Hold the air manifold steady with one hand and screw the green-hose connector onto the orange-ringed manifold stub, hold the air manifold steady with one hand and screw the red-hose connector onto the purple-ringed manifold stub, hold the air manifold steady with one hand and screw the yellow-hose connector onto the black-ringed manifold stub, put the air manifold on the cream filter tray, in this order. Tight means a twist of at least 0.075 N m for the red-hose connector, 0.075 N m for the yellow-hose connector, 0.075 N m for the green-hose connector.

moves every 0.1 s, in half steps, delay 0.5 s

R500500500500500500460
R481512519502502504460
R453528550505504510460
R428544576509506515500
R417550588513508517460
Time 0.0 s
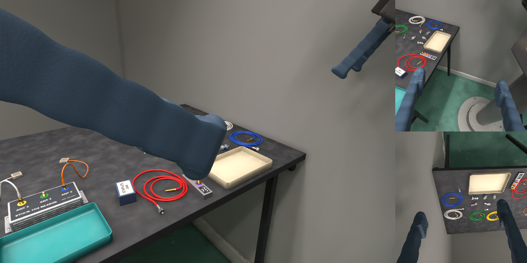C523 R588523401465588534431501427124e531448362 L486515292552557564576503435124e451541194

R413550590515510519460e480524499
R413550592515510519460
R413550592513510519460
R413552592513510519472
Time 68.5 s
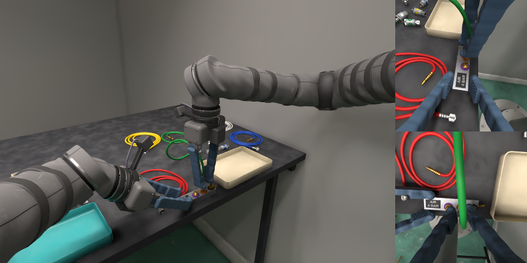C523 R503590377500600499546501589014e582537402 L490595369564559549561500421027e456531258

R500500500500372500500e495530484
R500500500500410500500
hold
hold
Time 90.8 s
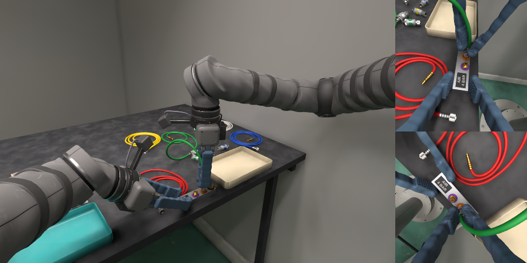C523 R503590377500600499509501600006e581538401 L490595369564559549561500421027e456531258

R500498500500546500500
R500498500500514500500
hold
hold
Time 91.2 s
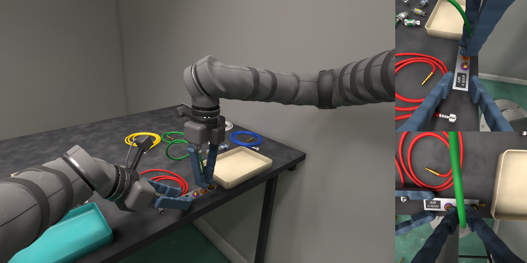C523 R503590377500600499578500562006e581534403 L490595369564559549561500420027e456531258

R500500500500500500513
hold
hold
hold
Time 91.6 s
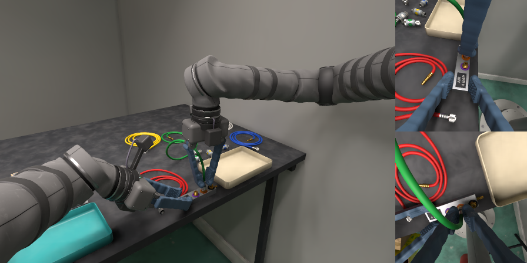C523 R503590377500600500589501545006e582533404 L490595369564559549561500420027e456531258

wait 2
R500500500500494500500
R500500500500462500500
R500500500500426500500
R500500500500400500500e500520492
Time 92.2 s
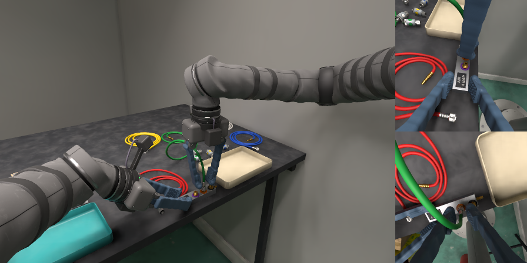C523 R503590377500600500589500545019e582533404 L490595369564559549561500421027e456531258

R500500500500392500500e499522490
R502500500500390498500e499524490
R502500500500388498500e497522490
R500500500500388498500e497522490
R500502500500388500500e497522490
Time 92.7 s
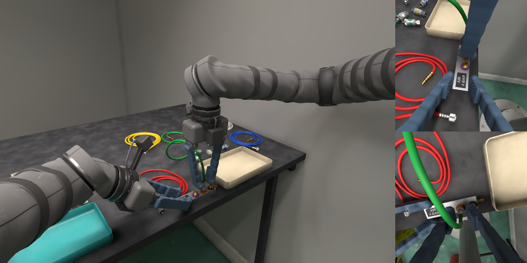C523 R503590377500600499574501567019e582534403 L490595369564559549561500421027e456531258

R500500500500388500500e497524488
R500502500500392500500
R500504500502412500500
R500510500502436500500
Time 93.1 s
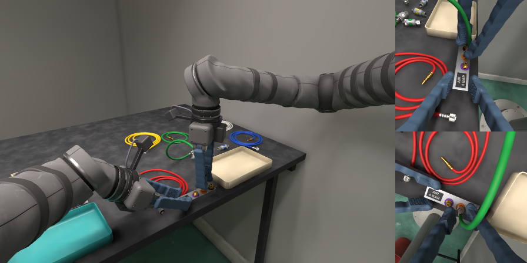C523 R503590377500600499516501599019e581539401 L490595369564559549561500421027e456531258

R500512500502452500500
R500514500500460500500
R500514500500462500500e501522488
R500512500500464500500e501522488
